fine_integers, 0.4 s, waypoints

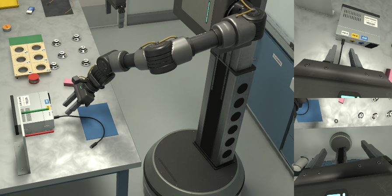R 427 -159 1169, 0 0 -100, 0 -100 0, 110. L 717 14 920, 69 -13 -71, -19 -98 0, 40. Camera 1196 1416 2250, -39 -65 -65, -88 48 5
42724,-15939,116871,31414,-50,38,11000,71657,1395,91971,28232,-2677,11692,4008

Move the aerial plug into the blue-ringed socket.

42703,-15961,116884,31416,-51,40,11000,74492,1038,89276,28350,-2583,11530,2708
